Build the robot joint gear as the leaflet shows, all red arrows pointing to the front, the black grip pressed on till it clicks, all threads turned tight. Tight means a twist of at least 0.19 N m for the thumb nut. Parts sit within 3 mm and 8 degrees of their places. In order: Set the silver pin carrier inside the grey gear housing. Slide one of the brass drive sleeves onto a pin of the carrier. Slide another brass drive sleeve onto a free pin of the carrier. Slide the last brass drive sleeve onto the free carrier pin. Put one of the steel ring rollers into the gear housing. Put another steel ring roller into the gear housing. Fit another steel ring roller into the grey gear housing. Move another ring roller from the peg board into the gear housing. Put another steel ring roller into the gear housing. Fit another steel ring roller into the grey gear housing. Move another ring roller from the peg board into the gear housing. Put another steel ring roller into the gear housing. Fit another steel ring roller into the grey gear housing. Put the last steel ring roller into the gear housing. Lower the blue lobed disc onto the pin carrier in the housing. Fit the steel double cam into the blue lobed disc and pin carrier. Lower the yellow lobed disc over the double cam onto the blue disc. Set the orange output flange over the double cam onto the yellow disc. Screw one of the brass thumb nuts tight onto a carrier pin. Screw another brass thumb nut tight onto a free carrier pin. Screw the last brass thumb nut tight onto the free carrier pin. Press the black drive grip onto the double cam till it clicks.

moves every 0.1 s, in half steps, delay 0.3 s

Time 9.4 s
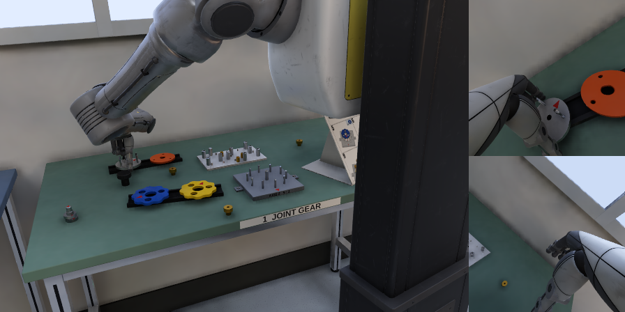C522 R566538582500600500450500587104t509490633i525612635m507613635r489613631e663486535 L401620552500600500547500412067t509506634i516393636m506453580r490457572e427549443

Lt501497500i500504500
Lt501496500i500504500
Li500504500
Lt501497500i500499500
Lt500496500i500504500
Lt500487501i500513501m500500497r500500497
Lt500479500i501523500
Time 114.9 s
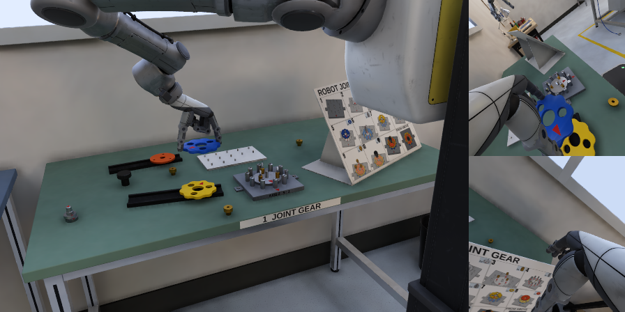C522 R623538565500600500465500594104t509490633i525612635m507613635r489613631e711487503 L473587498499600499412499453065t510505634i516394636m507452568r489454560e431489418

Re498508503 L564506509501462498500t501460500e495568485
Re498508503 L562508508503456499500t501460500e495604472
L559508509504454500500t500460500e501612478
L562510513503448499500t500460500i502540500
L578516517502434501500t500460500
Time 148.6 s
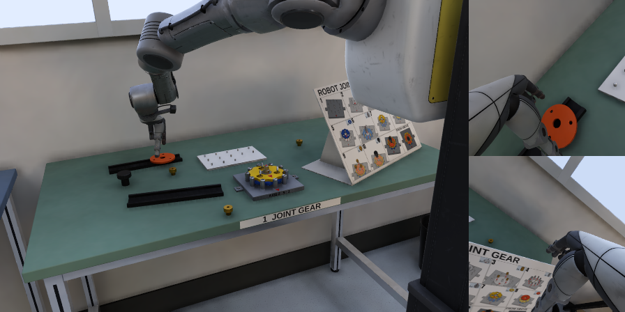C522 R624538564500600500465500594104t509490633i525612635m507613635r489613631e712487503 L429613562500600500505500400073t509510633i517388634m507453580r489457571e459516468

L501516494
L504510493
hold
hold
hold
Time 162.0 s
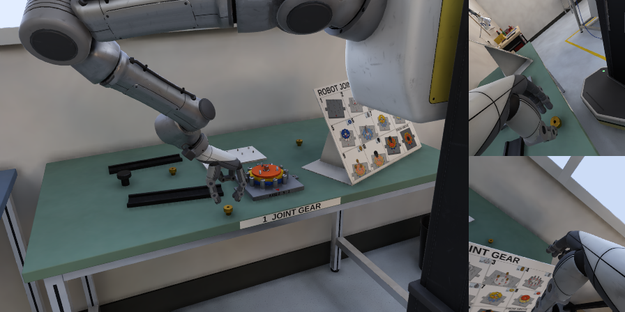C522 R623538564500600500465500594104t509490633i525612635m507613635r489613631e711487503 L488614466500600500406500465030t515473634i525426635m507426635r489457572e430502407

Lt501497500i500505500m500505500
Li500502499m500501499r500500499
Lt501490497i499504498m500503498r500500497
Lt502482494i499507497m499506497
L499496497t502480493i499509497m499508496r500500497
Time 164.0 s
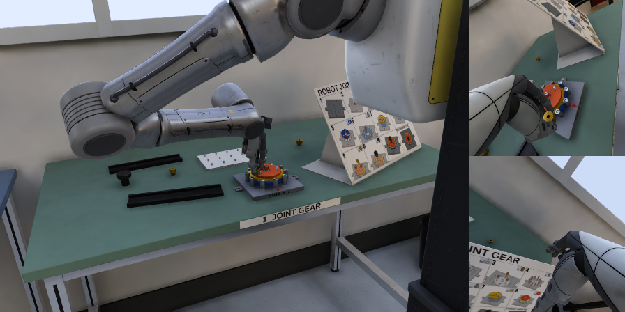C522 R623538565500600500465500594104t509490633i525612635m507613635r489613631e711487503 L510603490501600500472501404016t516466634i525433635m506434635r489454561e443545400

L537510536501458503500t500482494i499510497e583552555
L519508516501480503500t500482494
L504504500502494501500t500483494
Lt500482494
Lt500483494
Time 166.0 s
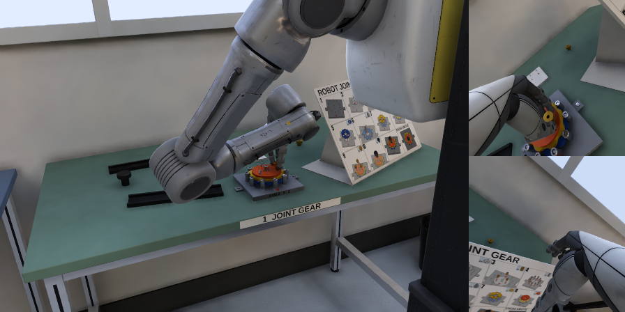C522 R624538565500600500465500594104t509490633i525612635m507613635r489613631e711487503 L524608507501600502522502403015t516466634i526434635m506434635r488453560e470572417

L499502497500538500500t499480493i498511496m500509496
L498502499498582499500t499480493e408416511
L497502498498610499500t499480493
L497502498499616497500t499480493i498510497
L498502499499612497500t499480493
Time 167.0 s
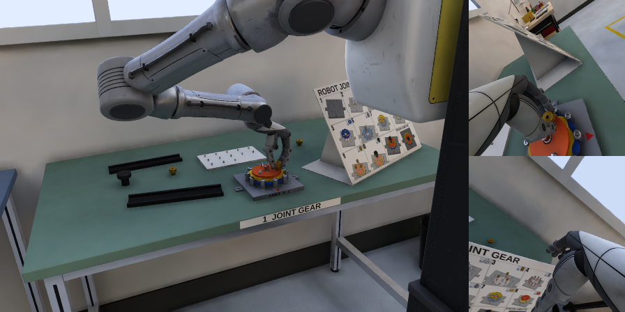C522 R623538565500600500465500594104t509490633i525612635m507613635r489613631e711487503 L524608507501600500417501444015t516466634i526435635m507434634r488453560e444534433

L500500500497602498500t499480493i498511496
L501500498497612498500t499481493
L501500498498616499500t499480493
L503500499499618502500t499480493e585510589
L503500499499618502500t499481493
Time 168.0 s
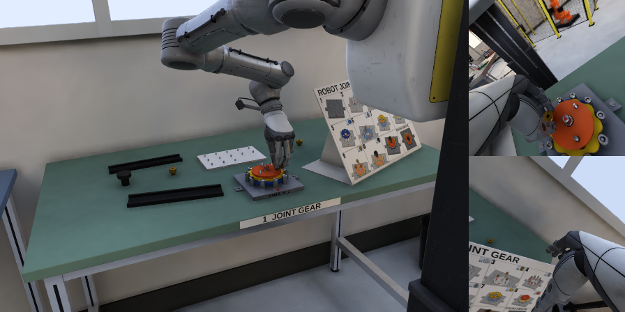C522 R624538565500600500465500594104t509490633i525612635m507613635r489613631e711487503 L524608508499600498472502596015t516465633i526434635m507434634r488453560e468519475

Lt498481493
Lt498482494m500507497
L498496499503500499500t499492498i499505499m500503499
L498492499504498498500t500500499i500499500m500500501
L499490497504498498500t500501500m500499500
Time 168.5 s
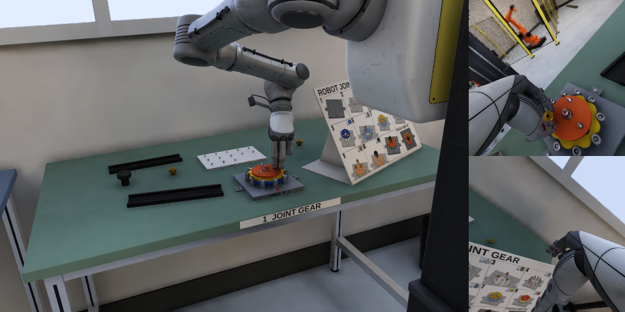C522 R623538565500600500465500594104t509490633i525612635m507613635r489613631e711487503 L524608508498600498500502600015t516465633i526434635m507434634r488453560e475518481

L499488497503496499500
L498490499502466501500t500501500i500500499m500500499
L497492498500422500500t500501500i500499500m500499500e460500470
L497496498501396498500m500499500
L495498497501388498500
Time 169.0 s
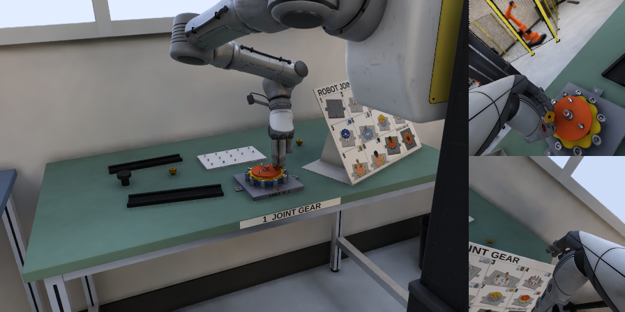C522 R624538565500600500465500594104t509490633i525612635m507613635r489613631e711487503 L525607508499600500495500600019t516467634i526431635m507432635r488453560e474517480

L496500495501386498500e427504427
L497498494501384498500
L499498495501386498500
L498500496503390499500e443484427
L499500495503394499500e453500426
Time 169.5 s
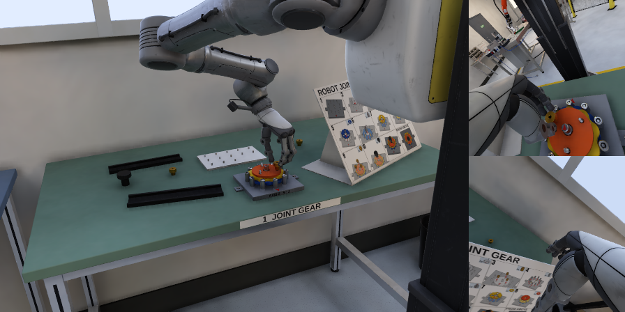C522 R623538565500600500465500594104t509490633i525612635m507613635r489613631e711487503 L524606508498600500411499546021t516468634i526430636m507431635r488453560e454517463

L502498492502402497500m500501499e462562399
L502498492502402497500e481622378
L500500493503396499500i499500500m500499500r500501503e507648372
L501500494504388500500t500501500r500502504
L502500497506384501500
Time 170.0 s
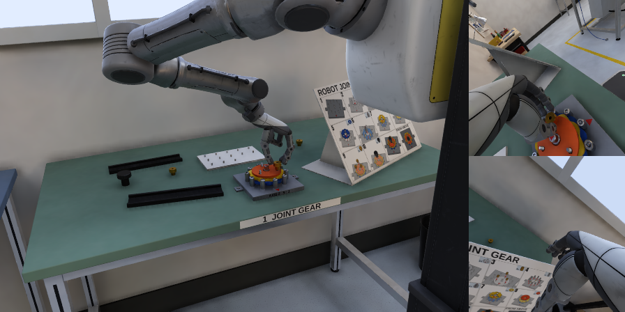C522 R624538565500600500465500594104t509490633i525612635m507613635r489613631e711487503 L524606507499600498407498464021t516468634i526430636m507431634r488453560e444520446

L502500497506384501500
L501500498503384502500e606630465
L503500499502384504500i500499500r500500501
L503498499502384504500e634602516
L502498497502398504500r501501504
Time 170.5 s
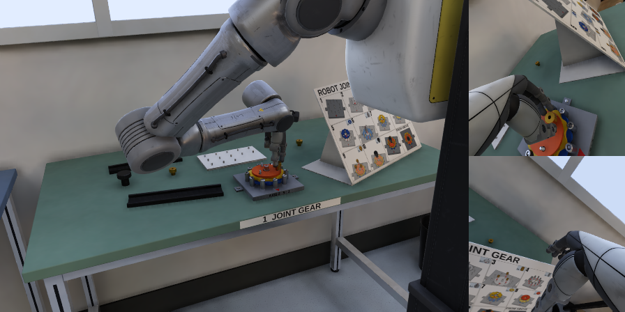C522 R624538564500600500465500594104t509490633i525612635m507613635r489613631e711487503 L524606507501600499480499402023t515469634i525430636m507430635r488455564e455557420

L503498495501438503500t500501501r501501505
Lm500499501r500501505
hold
hold
Lr500500501
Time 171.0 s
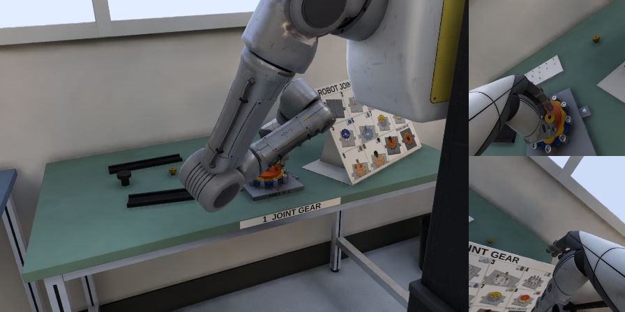C522 R624538565500600500465500594104t509490633i525612635m507613635r489613631e711487503 L525606507501600500556500417024t515470634i525429636m507430635r489456569e483579420

Lt500498500i500501500m500502500
L501502498t501495500i500505500m500505500
L498508499t500496499i500502499m500502499
L498508499500504500500t501490497i499505498m500505497r500500498
L498504496500510500500t501483494i499508497m499508496r500500497
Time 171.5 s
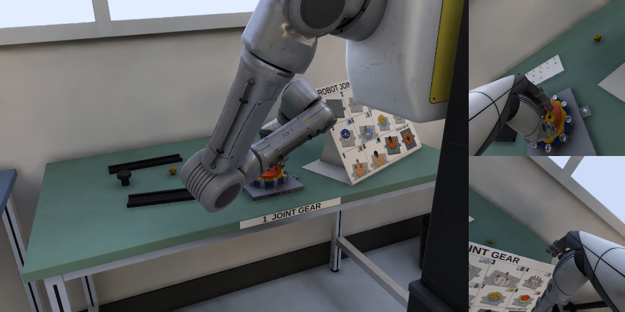C522 R624538565500600500465500594104t509490633i525612635m507613635r489613631e711487503 L525606507500600500556500417023t515469634i526429636m507430636r489456571e484580421

L498500496500542500500t502480493i499509497m499509496r500500497e442470492
L497500498500582500500t501482494r500500497
L497500498500606500500t501481494m500509497r500500497e373410488
L495500497499612497500t501481493r500500497
L497500498499614497500t501481493r500499497
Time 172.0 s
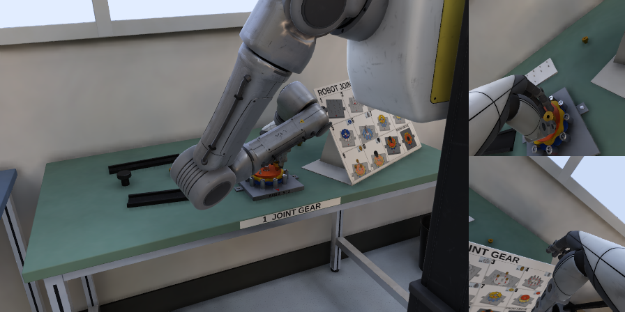C522 R624538565500600500465500594104t509490633i525612635m507613635r489613631e711487503 L525607507499600500537500407015t516464633i526433634m506432634r489456568e479577420

L498500499499614497500t501481493r500499497
L497500501499612497500t501481493r500499497
L497500501498610496500t501481493r500499497
L497498501498602496500t501481493m500508497
L496498502498594496500t501480493r500499499
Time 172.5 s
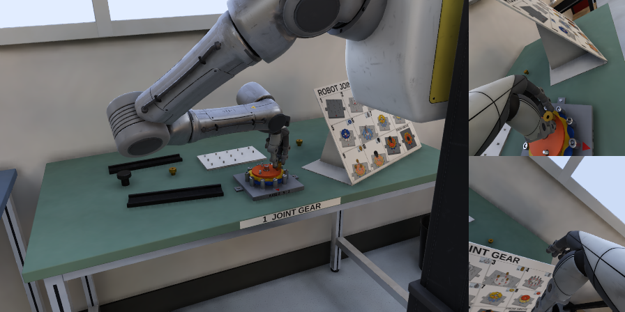C522 R623538565500600500465500594104t509490633i525612635m507613635r489613631e711487503 L524608507498600500441499419015t516464633i526434634m506432634r489455563e450550424

L496500502498592499500t501481493r500499499
L498498503497600501500t500481494i498508498
L501498503498610499500t500482494
L502498501497614498500t500482494
L502498501498614499500t500482494
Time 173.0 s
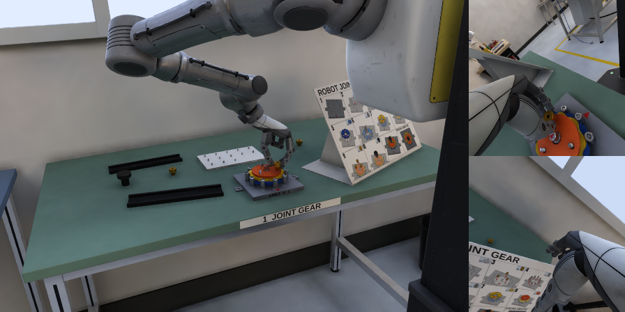C522 R624538565500600500465500594104t509490633i525612635m507613635r489613631e711487503 L524608507499600501400499496015t516464633i526433634m506432634r489454560e445516450

L504498500499614502500t500482494e581506584
L504498500499614502500t500482494
L505500499498614503500t500482494e583496572
L504500498498604503500t500482494
L504498498499564502500t500482493
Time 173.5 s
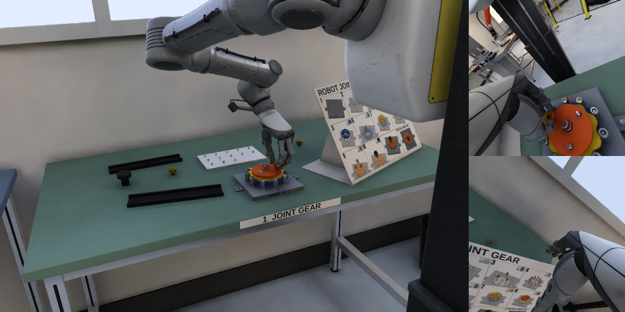C522 R623538565500600500465500594104t509490633i525612635m507613635r489613631e711487503 L524607508500600501444499583015t516464633i525432635m506432634r489453560e461518470

L502498497499524502500t499482493
Lt499482493
Lt499482494
Lt499487496i499506498m500506498
Lt500496499i500502499m500502499
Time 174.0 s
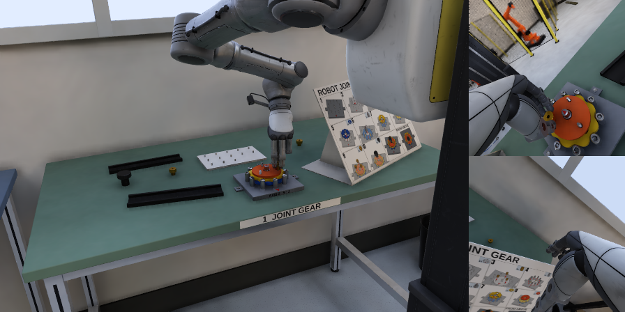C522 R624538565500600500465500594104t509490633i525612635m507613635r489613631e711487503 L524607508500600500499500600015t516464633i525433635m506432634r489453560e474517480

L502496497501498498500t500501500i500499500m500499500
L502494497
L499492497500488500500i500499500m500499500
L499492497500448500500t500500499e477500484
L498494496502408501500e449502461
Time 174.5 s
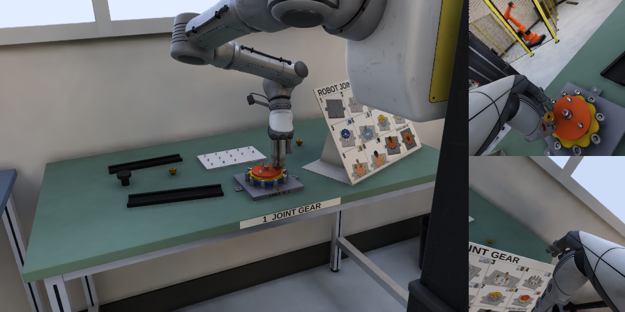C522 R624538565500600500465500594104t509490633i525612635m507613635r489613631e711487503 L524607508500600500499500600018t516466634i526431635m506431635r489453560e474517480

L495498497501390498500
L493498496501386498500e428506433
L496498495501386498500t500500501r500500501e430498429
L498498496501386498500
L498500496503388499500
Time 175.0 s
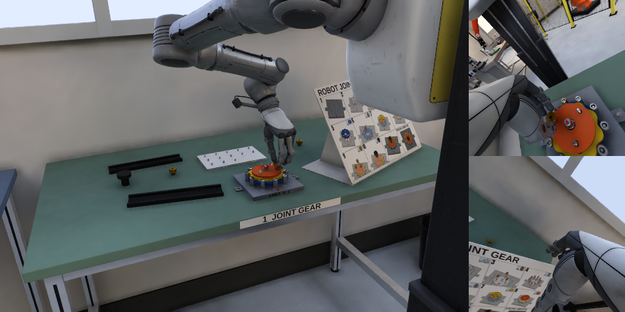C522 R624538565500600500465500594104t509490633i525612635m507613635r489613631e711487503 L524606508499600500439499579019t516466633i526430635m506430635r489453560e464517473

L496500495503394499500t500501500r500501501
L499498495504400498500i499500500e455512423
L503498495502406497500e467576398
L504500493502406497500i499501500e487628379
L500500493503396499500t500501500r500501503
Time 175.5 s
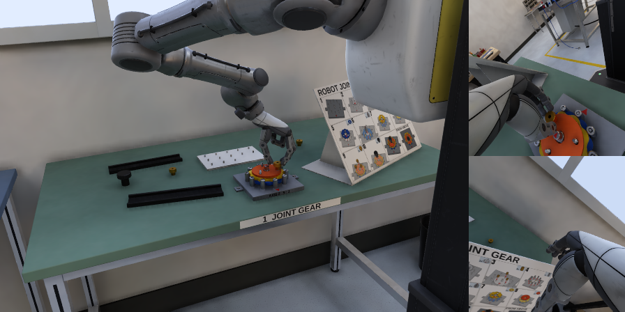C522 R624538565500600500465500594104t509490633i525612635m507613635r489613631e712487503 L523606508498600499400498492020t516467633i526430635m506430635r489454561e447515454

L501498494504388500500r500501505
L502498497506384501500t500501500i501499500m500499500r500501505
L501500498506382501500
L501500498503384502500
L501500498502384504500t500501500r500501502
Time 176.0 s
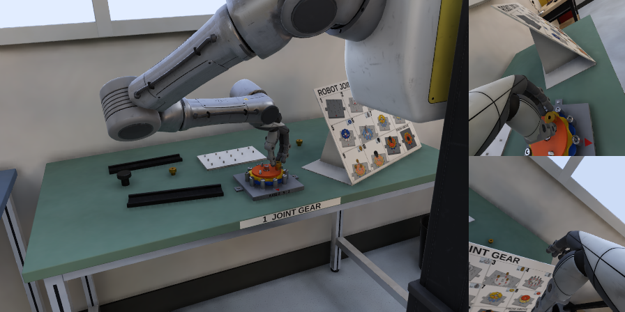C522 R623538564500600500465500594104t509490633i525612635m507613635r489613631e711487503 L524606507500600498446498416022t516468633i525430635m506430635r489456565e446543427

L503498499502384504500t500501501r500501503e635598518
L504498498501404503500t500501501
L502498497501448503500r500500502
hold
Lm501500501
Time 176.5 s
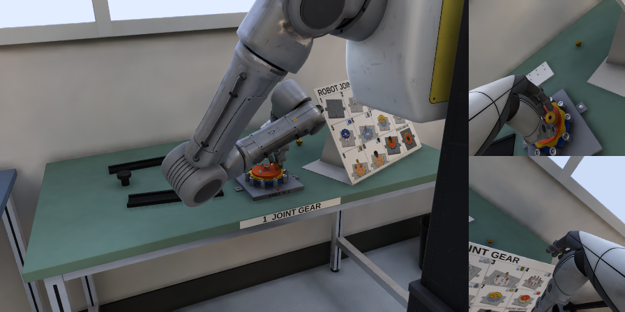C522 R624538565500600500465500594104t509490633i525612635m507613635r489613631e711487503 L525606507501600500545499410024t515469634i526429635m506429635r489457569e475575419

hold
hold
L501504498t500498500m500502500r500500501
L501508498t501495500i500504501m500505500
L499506497500506500500m500505500
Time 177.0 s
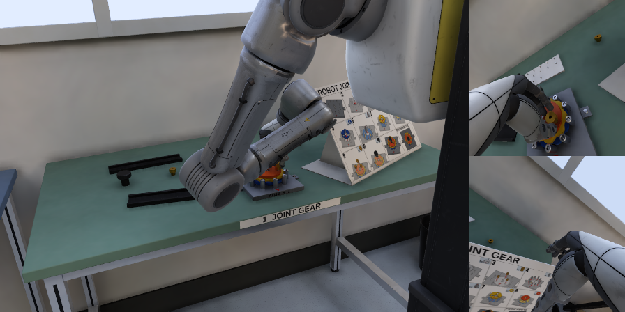C522 R623538565500600500465500594104t509490633i525612635m507613635r489613631e711487503 L524606507500600500556500417024t515470634i526429635m507429636r489457571e483579421

L498502496500518500500i500505500m500501499
L498500496500554500500t500494498i499502499m499504498r500500499e432462490
L498500496500590500500t501486495i498506497m499508496r500500497
L495500497500608500500t502479492i498509496m499511495e372404493
L495498497499614497500t502479493m500511496r500500497
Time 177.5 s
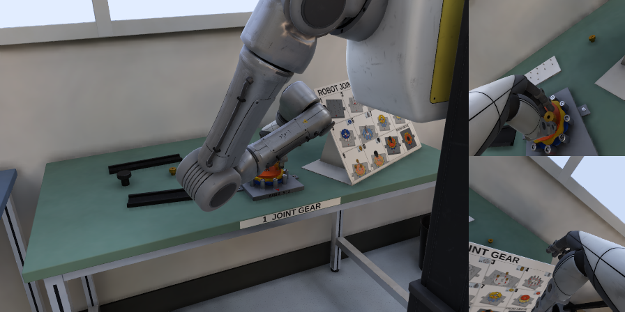C522 R624538565500600500465500594104t509490633i525612635m507613635r489613631e711487503 L525607507499600500548500412018t516466635i526432636m507431636r489457572e482579420

L497496498499614497500t502479493i499509497r500500497
L498498499499614497500t501480493r500500497
L498498499498612496500t501480493r500500497
L498498499498608496500t501479493r500499497
L497496501498600496500t501479493r500499497
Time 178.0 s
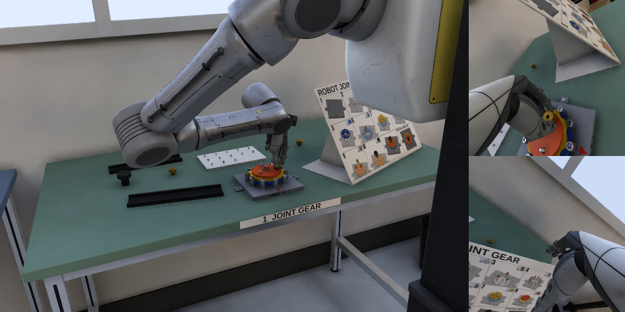C522 R623538565500600500465500594104t509490633i525612635m507613635r489613631e711487503 L524608507498600500453499412015t516464634i526433635m506432635r489457567e453555422

L495496501498592499500t501479492r500499497
L496498502498594499500t501479492e534432601
L499496502498604499500t501480493r500499498
L502496501497612498500t500481493
L502496501496614500500t500481493r500498499
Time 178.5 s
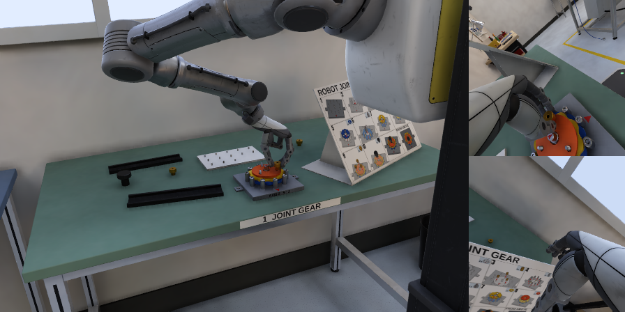C522 R624538565500600500465500594104t509490633i525612635m507613635r489613631e711487503 L524608508498600501401498483015t516464634i526433635m507432635r489455562e444518447

L504496500497614501500t500480493e576508584
L504496500499614502500t500480493
L504496498499614502500t500480493e584496579
L504496498499614502500t500480493
L504496498499594502500t500480493
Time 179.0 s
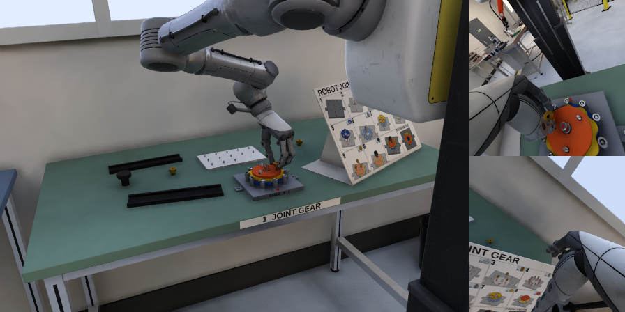C522 R623538565500600500465500594104t509490633i525612635m507613635r489613631e711487503 L524608508500600501433499574015t516464634i526433635m507432635r489453560e459518467

L501496498499552502500t500480493
Lt500480493
Lt500480492
Lt499486496i498506499m500508497
Lt499487496
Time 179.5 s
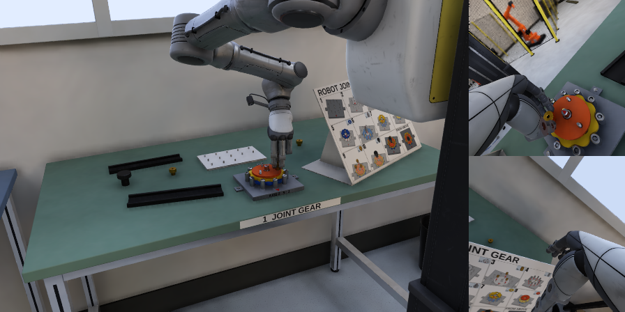C522 R624538565500600500465500594104t509490633i525612635m507613635r489613631e711487503 L524608508500600500500500600015t516464634i526433635m507432635r489453560e473517480

Lt499487496
L500496496t499486496
Lt499484494i499508497m500509496
L500496496t499481493i499508497m500510496
Lt500479492i499509496m499511495
Lt499479493i498509497
Lt499483495i498507498m500509497
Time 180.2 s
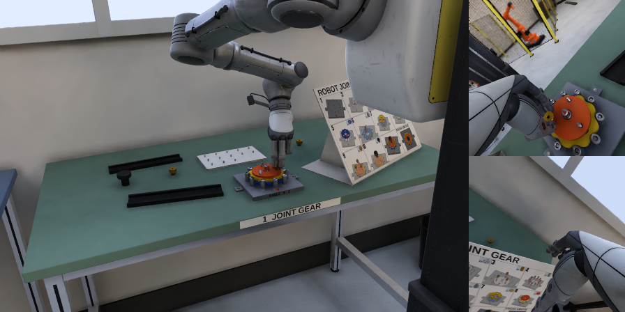C522 R624538565500600500465500594104t509490633i525612635m507613635r489613631e711487503 L524608508500600500500500600016t516464634i526433635m507432635r489453560e474517480

Lt500494498i499503499m501503499
L500492496500498500500t500501500i501500500m501500500
L499490497i500499500m500499500
L499490497500492500500i500499500
L499492497500456500500t500500499i500499500m500499500e480498486
L498496496500416500500t500502500i500498500m500498500e454502464
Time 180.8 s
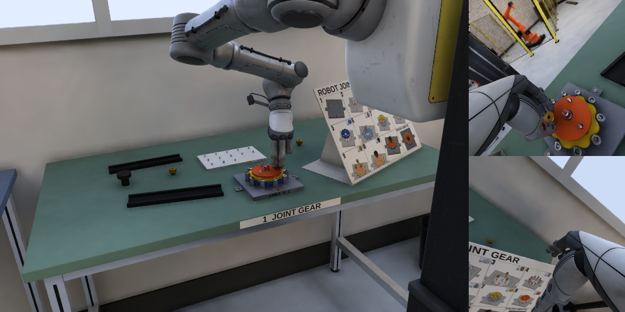C522 R624538565500600500465500594104t509490633i525612635m507613635r489613631e711487503 L524607508500600500499500600018t516466634i526432635m507431636r489453560e474517480

L495498497500392500500r500501501
L493498496501386498500t500503500r500502505e426504432
L494498494501384498500t500502500r500503507e427498427
L497498494501386498500r500502507e430494422
L498500496503388499500r500501505
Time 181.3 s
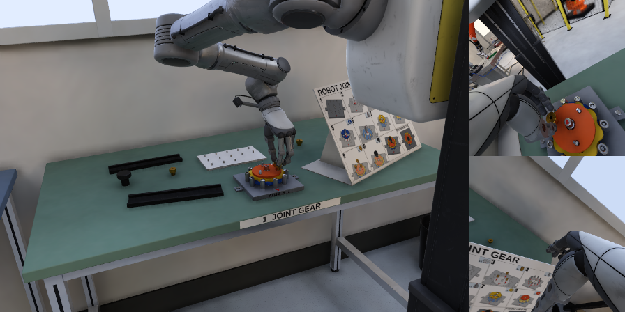C522 R624538565500600500465500594104t509490633i525612635m507613635r489613631e711487503 L524606508499600500442499581022t516468634i526430635m507429636r489454561e465516473

L498500496503392499500r500500504
L499500495504398498500e456508428
L502500492502406497500i499500500e464564403
L505500491502406497500e483622382
L502500492503398499500e508650375
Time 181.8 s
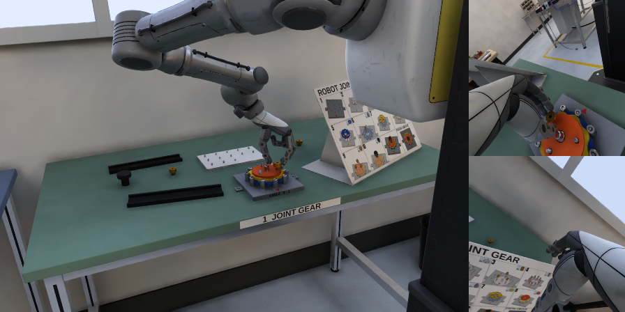C522 R624538565500600500465500594104t509490633i525612635m507613635r489613631e712487503 L523606508498600499400498495024t515469634i526429635m507429636r489456570e448514455

L501498494504390500500
L500498496506384501500
L501500498506382501500
L503500499504384500500
L503500499503384502500e621616494
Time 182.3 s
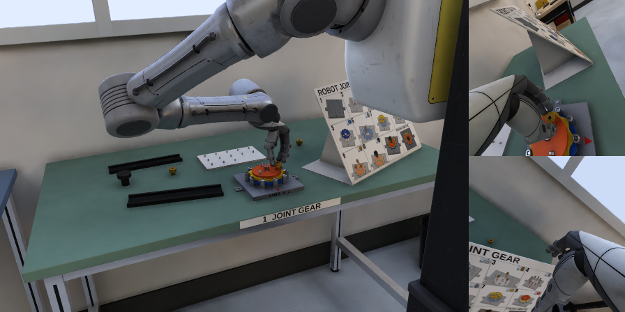C522 R623538564500600500465500594104t509490633i525612635m507613635r489613631e711487503 L524606507499600498443498418024t515469634i525429635m507429636r489456571e446541428

L501500498501384503500
L502498497501398503500
L502498497501440503500
hold
L498500496501496503500
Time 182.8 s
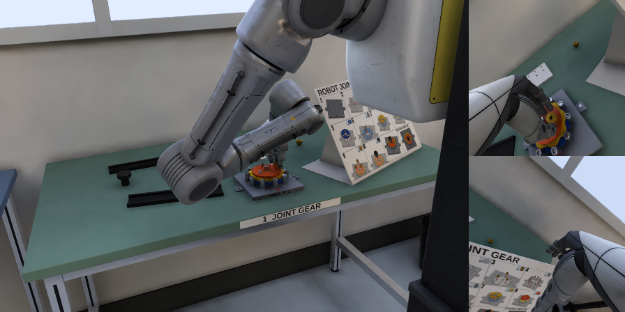C522 R624538565500600500465500594104t509490633i525612635m507613635r489613631e711487503 L524606507501600500542499409024t515469634i525429635m507429636r489456571e473574419

hold
hold
hold
hold
L501500498
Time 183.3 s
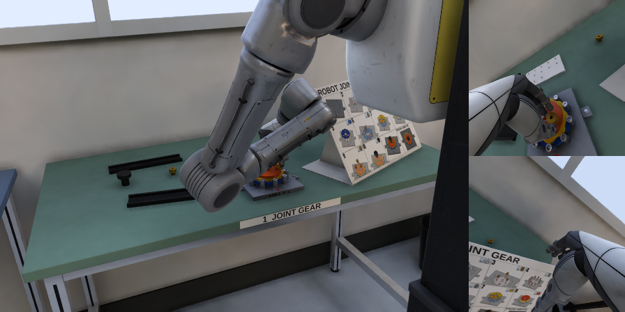C522 R623538565500600500465500594104t509490633i525612635m507613635r489613631e711487503 L524606507500600500557500418024t515469634i525429635m507429636r489456571e483579421

hold
L498500499
hold
hold
L499504497t500501500m500502499
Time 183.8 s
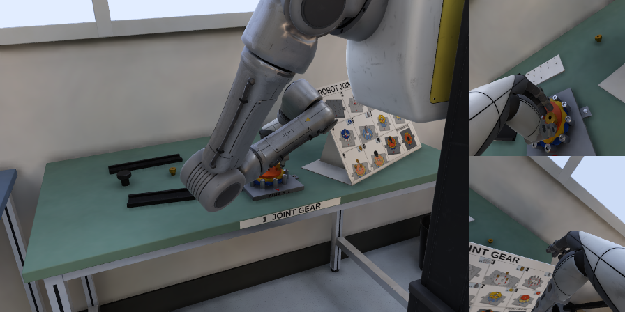C522 R624538565500600500465500594104t509490633i525612635m507613635r489613631e711487503 L525606507500600500557500418024t515469634i525429635m507429636r489456571e483579421

L498508496t500497500i500503500m500505499
L498506496500506500500i500504500m500505500e488492500
L498502496500518500500i500504500m500504500e472484500
L499500497500554500500t500500501i500499500m500499500
L498500496500590500500t500493498i500503499m500503498r500500499
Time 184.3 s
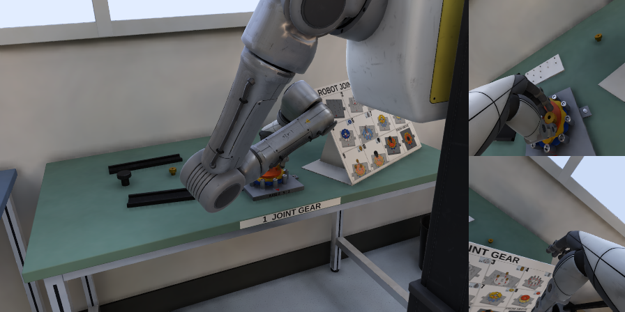C522 R624538565500600500465500594104t509490633i525612635m507613635r489613631e711487503 L524607507500600500556500417020t516468634i525431635m507432635r489456571e483579421

L496498495498610499500t501485495i499507497m499508496r500500497e373404491
L498496496499614497500t502478492i499511496m499511495
L497496498499614497500t501481493r500500497
L498496499499614497500t501481493i498511497r500500497
L498496499498612496500t501481494m500509497r500500497e428344588
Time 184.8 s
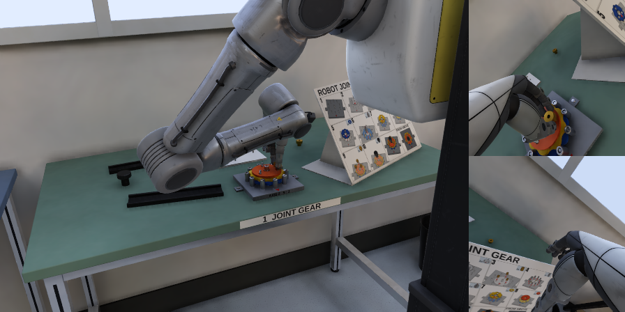C522 R623538565500600500465500594104t509490633i525612635m507613635r489613631e711487503 L524608507498600499493499400016t516465633i526432635m507433634r489456569e464567419

L498496499499608495500t501481494r500499497
L498496499498600496500t501481493r500499497
L496496500498592499500t501480493r500499497e513382616
L495496501498594499500t501481493r500499497
L500496500498600499500t501481493
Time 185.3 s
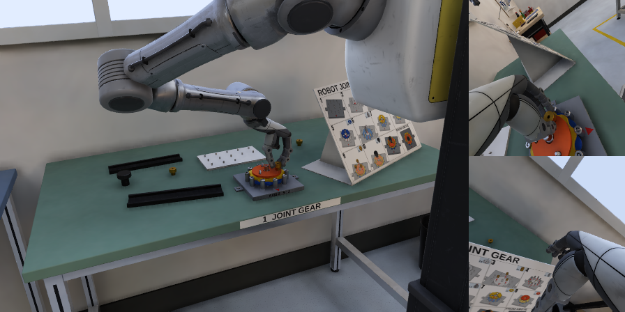C522 R623538565500600500465500594104t509490633i525612635m507613635r489613631e711487503 L524608507499600500412499452015t516465634i525433635m506434634r489456565e443531436

L502496501498608499500t501482494r500499498
L502496501498612499500t501482494r500499499
L503496499497614501500t500482494e577506586
L503496499497614501500t500482494
L503496499499614502500t500482493
